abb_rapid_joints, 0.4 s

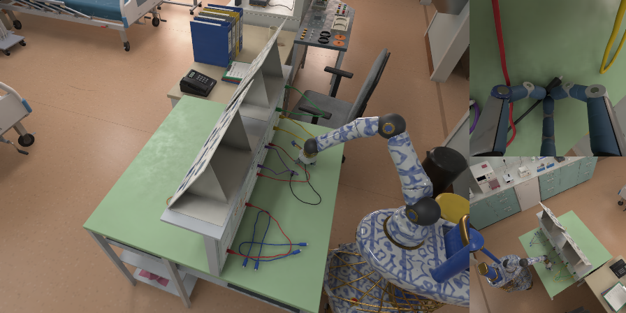R joints -133 -45 -146 100 -70 50 172, 516 -300 12, 5 -45 -89, -81 -53 23, 7, tips 0 -12 132, 12 7 130, -8 6 131. Torso joints 467. Base. Camera 538 766 1185, 22 -62 -75, -94 -33 0
MoveAbsJ [-132.6,-45.4,-146.4,99.7,-70.1,50.0,171.6], vmax, fine, tool0;
g_MoveTo 7.2;
Set_thumb [0.0,-11.8,131.9];
Set_index [11.7,6.7,130.1];
Set_middle [-7.5,5.7,131.4];
Set_torso [466.8];
Set_base [0.0,0.0,0.0];

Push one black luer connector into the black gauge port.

MoveAbsJ [-129.6,-44.7,-141.8,99.7,-70.3,53.1,170.5], vmax, fine, tool0;
g_MoveTo 3.6;
Set_thumb [0.0,-9.9,130.9];
Set_index [11.7,6.7,131.1];
Set_middle [-6.2,3.8,130.3];
Set_base [0.1,0.0,0.0];
